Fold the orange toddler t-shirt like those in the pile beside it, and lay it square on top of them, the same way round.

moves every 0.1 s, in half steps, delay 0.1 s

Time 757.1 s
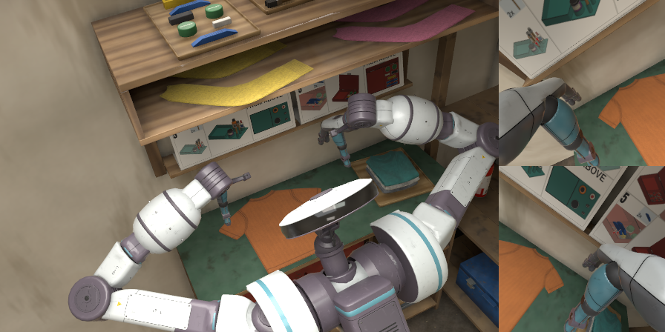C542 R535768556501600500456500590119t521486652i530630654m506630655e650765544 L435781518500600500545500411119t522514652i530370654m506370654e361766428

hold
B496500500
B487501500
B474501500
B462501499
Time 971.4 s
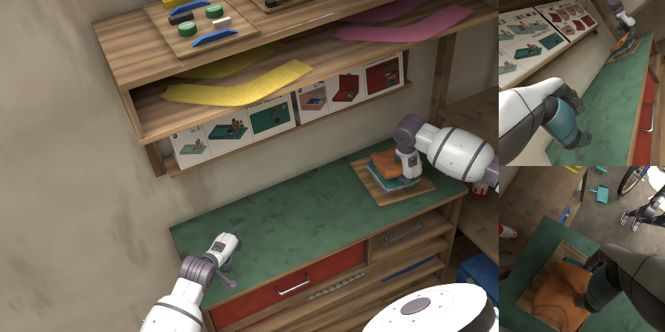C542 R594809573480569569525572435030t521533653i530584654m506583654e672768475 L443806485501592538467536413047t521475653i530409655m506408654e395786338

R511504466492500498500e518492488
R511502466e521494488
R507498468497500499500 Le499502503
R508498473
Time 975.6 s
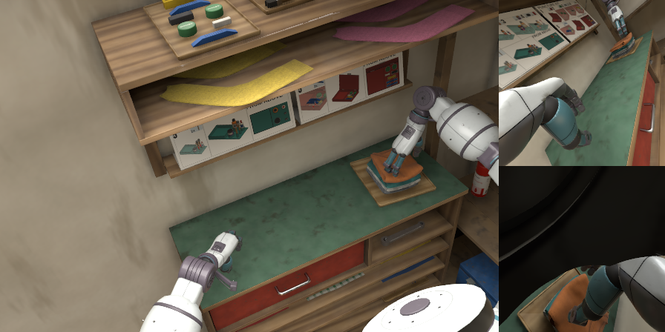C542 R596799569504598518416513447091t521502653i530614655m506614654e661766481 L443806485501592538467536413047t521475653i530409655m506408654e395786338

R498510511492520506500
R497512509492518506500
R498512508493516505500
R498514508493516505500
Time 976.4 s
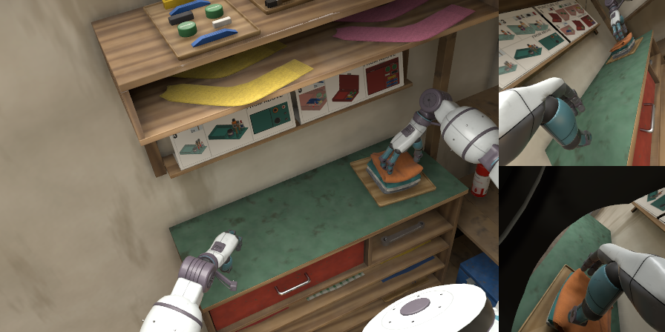C542 R596804573499600506405501470091t521502653i530614655m506614654e661769481 L443806485501592538467536413047t521475653i530409655m506408654e395786338

R498524501
R501524502
R499522503
R498522504
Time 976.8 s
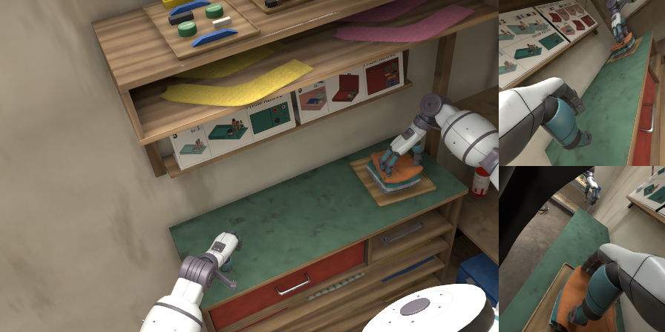C542 R595809573499600505404500472091t521502653i530614655m506614654e662771481 L443806485501592538467536413047t521475653i530409655m506408654e395786338

R499520506
R499518506
R499516506
R499514503
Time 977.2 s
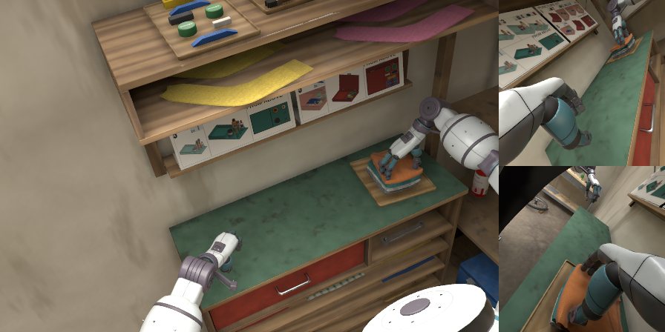C542 R595813574499600505404500472091t521502653i530614655m506614654e661773482 L443806485501592538467536413047t521475653i530409655m506408654e395786338

R499512503
hold
hold
Ri500499500
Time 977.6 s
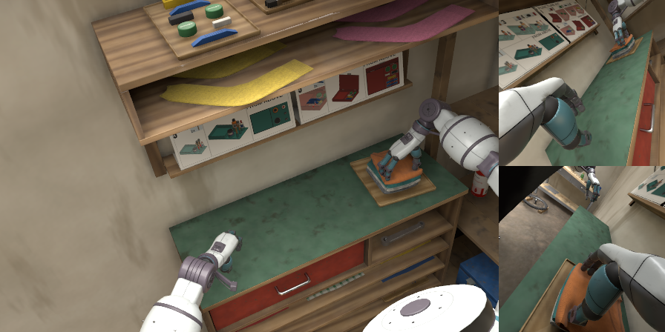C542 R595814575498600505404499472092t521502653i530615655m506614654e661774482 L443806485501592538467537413047t521475653i530409655m506408654e395786338

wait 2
R499502503
R499496503
R498486501
R500478500t500499500m499501500
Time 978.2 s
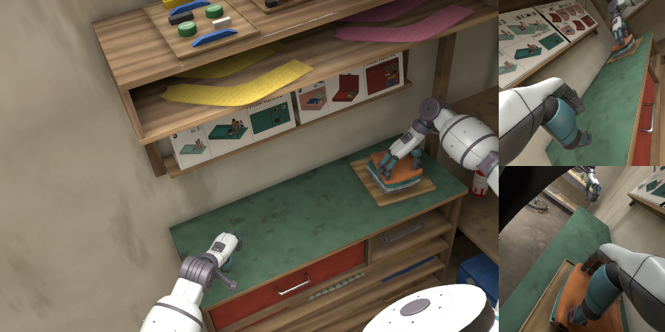C542 R595813575498600505404500472092t521502653i530614655m506614654e660773482 L443806485501592538467536413047t521475653i530409655m506408654e395786338

R500470500e495480503
R500468500t500500501
R499468498t500501500m501500500
R500474500t500501500
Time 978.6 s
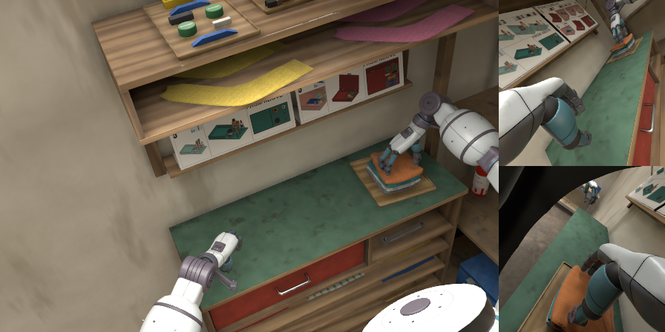C542 R595806575499600505404500472092t521501654i530614655m505615654e660770482 L443806485501592538467536413047t521475653i530409655m506408654e395786338

R500478500
R500486500
R500492500
hold
